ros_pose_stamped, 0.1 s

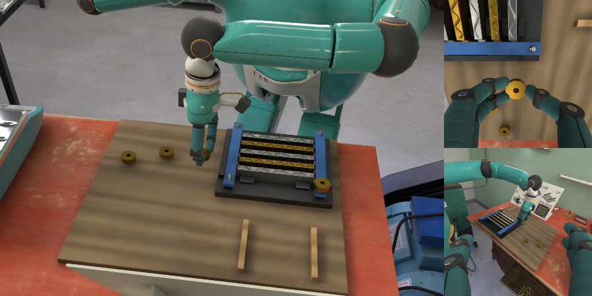R 247 -266 317, 63 71 -32, 78 -58 23, 126, tips 0 -75 146, 12 74 147, -12 74 147. L 527 -34 85, 0 0 -100, 98 21 0, 21, tips 0 18 145, 12 -20 146, -12 -19 146. Base. Camera 1238 272 725, -73 -27 -63, -38 93 3
right_pose: {position: {x: 0.2471, y: -0.2661, z: 0.3173}, orientation: {x: -0.695, y: -0.423, z: -0.556, w: 0.171}}
right_gripper: {position: 0.1261}
right_thumb: {thumb_x: 0.0000, thumb_y: -0.0749, thumb_z: 0.1456}
right_index: {index_x: 0.0115, index_y: 0.0736, index_z: 0.1467}
right_middle: {middle_x: -0.0115, middle_y: 0.0736, middle_z: 0.1467}
left_pose: {position: {x: 0.5273, y: -0.0343, z: 0.0850}, orientation: {x: 0.629, y: 0.778, z: -0.002, w: 0.001}}
left_gripper: {position: 0.0205}
left_thumb: {thumb_x: 0.0000, thumb_y: 0.0182, thumb_z: 0.1448}
left_index: {index_x: 0.0115, index_y: -0.0202, index_z: 0.1463}
left_middle: {middle_x: -0.0115, middle_y: -0.0187, middle_z: 0.1457}
base: {forward: 0.0000, left: 0.0000, turn_left: 0.000}

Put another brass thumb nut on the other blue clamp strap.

right_pose: {position: {x: 0.2473, y: -0.2660, z: 0.3172}, orientation: {x: -0.695, y: -0.423, z: -0.556, w: 0.171}}
left_pose: {position: {x: 0.5293, y: -0.0209, z: 0.0950}, orientation: {x: 0.551, y: 0.834, z: -0.001, w: -0.003}}
left_gripper: {position: 0.0055}
left_thumb: {thumb_x: 0.0000, thumb_y: 0.0093, thumb_z: 0.1421}
left_index: {index_x: 0.0115, index_y: -0.0106, index_z: 0.1433}
left_middle: {middle_x: -0.0115, middle_y: -0.0121, middle_z: 0.1438}
base: {forward: -0.0001, left: 0.0000, turn_left: 0.000}
